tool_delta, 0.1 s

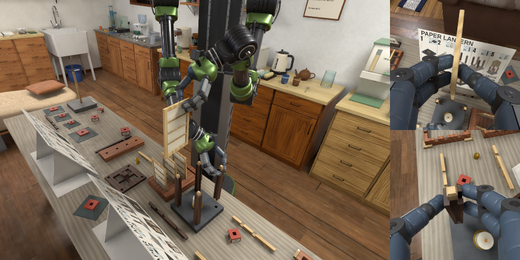R 112 571 619, 46 66 -60, -78 -2 -63, 16, tips 0 -18 145, 12 15 147, -12 15 146. L -19 276 560, -43 65 -63, -81 4 58, 0, tips 0 9 145, 12 -8 146, -12 -8 146. Base. Camera 795, 2 54 84, 100 -4 0

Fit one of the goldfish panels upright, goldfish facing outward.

R480499517502501499485t500507498i500493497m500494498 L500500500500500500499t500484493i500515492m500516492 B500500500
